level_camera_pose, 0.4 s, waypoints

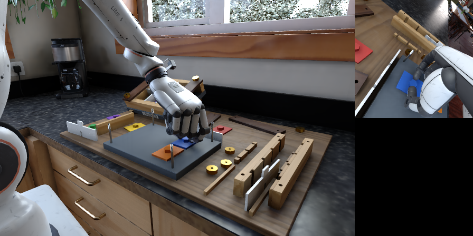R 15 293 630, 0 100 3, 78 2 -63, 10, tips 25 45 154, 25 88 156, 9 64 89, -15 61 80, -31 59 72. Base. Camera 334, -1 33 94, 100 3 0
R504573408500600503578502437010t500500500i500500500m500500500r500500500l500500500 B500500500

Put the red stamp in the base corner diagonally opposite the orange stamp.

R504570408500600503578502437010m500499513r500497511l502496507
